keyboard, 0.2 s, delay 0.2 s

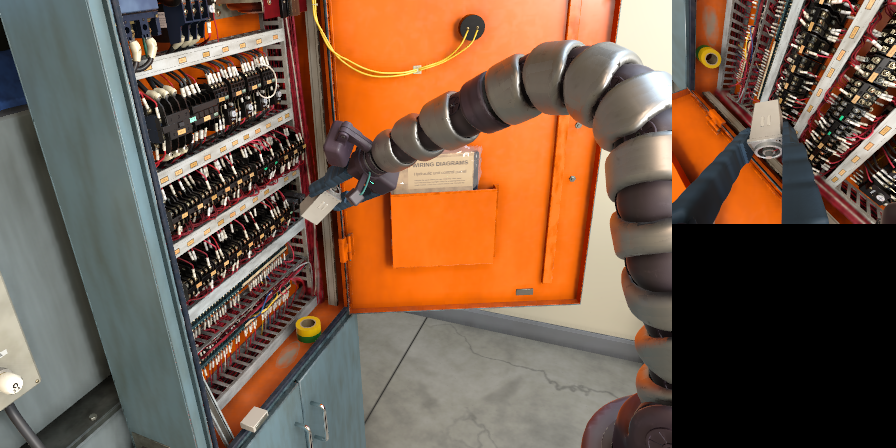R -72 427 1099, -64 50 58, -72 -66 -22, 46. Camera 833, -3 42 91, 100 7 0

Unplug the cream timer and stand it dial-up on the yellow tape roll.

> a3 f41 s3 i1 q4 l7 x10
